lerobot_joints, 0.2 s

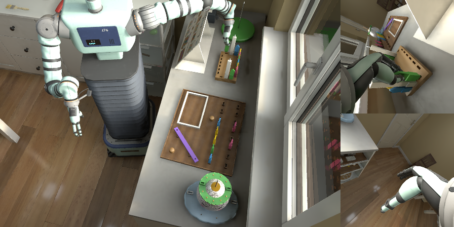R joints 33 13 -23 119 58 -138 88, 455 -100 239, 0 0 -100, 100 0 0, 81, tips 13 -10 103, 18 89 104, 3 90 105. L joints -54 81 -58 49 32 94 -18, -153 697 118, 8 25 -97, -95 30 0, 2, tips 12 -30 105, 17 -45 105, 3 -45 106. Torso joints 313. Base. Camera 1124 334 1405, -52 -1 -85, 3 100 -3
{"right_j1.pos": 33.4, "right_j2.pos": 12.7, "right_j3.pos": -23.5, "right_j4.pos": 118.9, "right_j5.pos": 57.7, "right_j6.pos": -138.3, "right_j7.pos": 88.3, "right_grip.pos": 100, "right_thumb_x.pos": 12.7, "right_thumb_y.pos": -10.4, "right_thumb_z.pos": 103.3, "right_index_x.pos": 17.8, "right_index_y.pos": 89.0, "right_index_z.pos": 104.3, "right_middle_x.pos": 3.4, "right_middle_y.pos": 89.6, "right_middle_z.pos": 105.3, "left_j1.pos": -54.5, "left_j2.pos": 81.0, "left_j3.pos": -58.4, "left_j4.pos": 48.8, "left_j5.pos": 31.7, "left_j6.pos": 93.9, "left_j7.pos": -18.1, "left_grip.pos": 3, "left_thumb_x.pos": 11.9, "left_thumb_y.pos": -29.8, "left_thumb_z.pos": 104.7, "left_index_x.pos": 17.4, "left_index_y.pos": -45.0, "left_index_z.pos": 105.5, "left_middle_x.pos": 2.9, "left_middle_y.pos": -44.5, "left_middle_z.pos": 105.9, "t1.pos": 312.9, "forward.pos": 0.0, "left.pos": 0.0, "turn_left.pos": 0.0}

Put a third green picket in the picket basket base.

{"right_j1.pos": 33.4, "right_j2.pos": 12.6, "right_j3.pos": -23.5, "right_j4.pos": 118.9, "right_j5.pos": 57.7, "right_j6.pos": -138.5, "right_j7.pos": 88.3, "right_grip.pos": 100, "right_thumb_x.pos": 12.6, "right_thumb_y.pos": -10.3, "right_thumb_z.pos": 103.3, "right_index_x.pos": 17.8, "right_index_y.pos": 89.0, "right_index_z.pos": 104.3, "right_middle_x.pos": 3.4, "right_middle_y.pos": 89.6, "right_middle_z.pos": 105.3, "left_j1.pos": -52.8, "left_j2.pos": 77.9, "left_j3.pos": -58.1, "left_j4.pos": 44.0, "left_j5.pos": 28.4, "left_j6.pos": 97.1, "left_j7.pos": -20.2, "left_grip.pos": 1, "left_thumb_x.pos": 12.4, "left_thumb_y.pos": -41.1, "left_thumb_z.pos": 100.8, "left_index_x.pos": 16.6, "left_index_y.pos": -37.5, "left_index_z.pos": 102.6, "left_middle_x.pos": 3.3, "left_middle_y.pos": -40.2, "left_middle_z.pos": 103.7, "t1.pos": 312.9, "forward.pos": 0.1, "left.pos": 0.0, "turn_left.pos": 0.0}
